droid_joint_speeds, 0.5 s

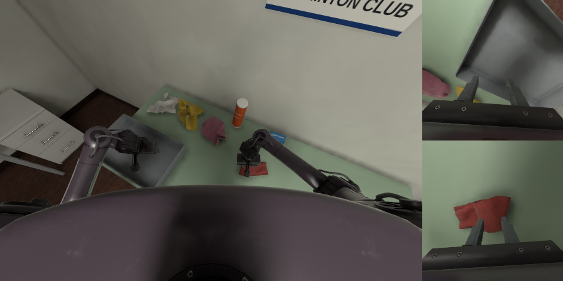R joints 18 31 -46 85 -81 -62 126, 361 -204 91, -2 -19 -98, 13 97 -19, 34. L joints -9 33 4 111 -84 -58 93, 398 298 211, 26 0 -97, 0 100 0, 55. Torso joints 941. Base. Head 0 62. Camera 118 0 853, 47 0 -88, 0 -100 0

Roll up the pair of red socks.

[0.12, -0.24, -0.18, -0.44, 0.26, -0.13, -0.11, 0.54, 0.00, 0.00, 0.00, 0.00, 0.00, 0.00, 0.00, 0.50, 0.000, 0.000, 0.000, 0.000, 0.00, 0.00]
